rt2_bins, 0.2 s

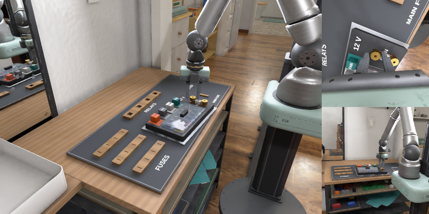R 99 -369 69, 0 0 -100, -37 93 0, 30. Base. Camera 948 -71 521, -77 -41 -49, -47 88 0

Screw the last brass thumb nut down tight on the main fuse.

0 128 128 128 128 128 210 184 128 128 128
